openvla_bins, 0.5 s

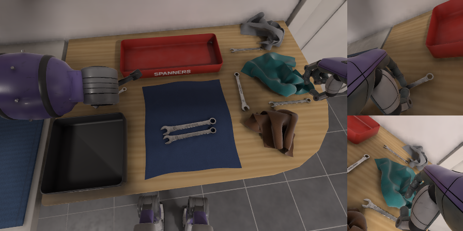R 385 -76 486, 0 41 91, -10 -91 41, 9, tips 17 30 106, 18 64 108, 6 43 75, -10 40 66. L -204 -56 547, 0 41 91, 69 67 -30, 0, tips 17 -35 106, 19 -54 107, 7 -44 63, -10 -43 56. Base. Head 0 66. Camera 496, 0 -41 -91

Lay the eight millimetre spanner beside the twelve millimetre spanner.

128 128 128 128 128 128 24 128 128 128 128 128 128 128 128 128 128 128 128 178 130 104 123 142 149 1 128 128 128 128 128 128 128 128 128 128 128 128 128 128 128 128 128
